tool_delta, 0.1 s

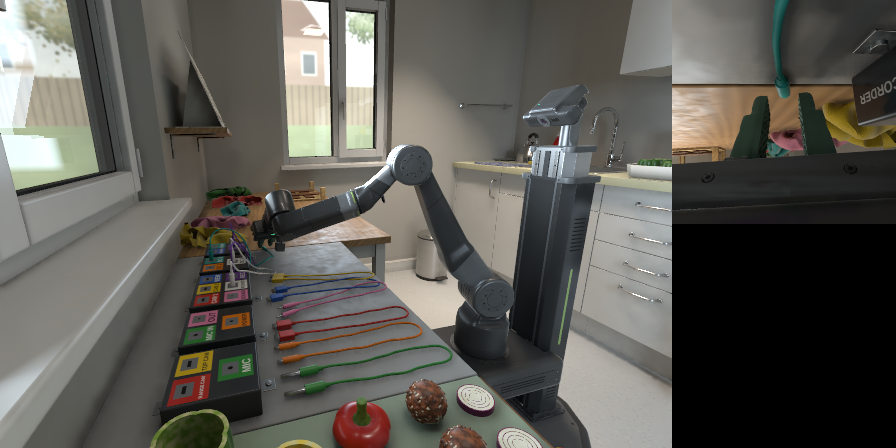R -239 325 1033, -37 67 64, -87 0 -50, 23. Base. Camera 1103, 0 25 97, 100 2 0

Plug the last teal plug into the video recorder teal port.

R509501509 B500500500
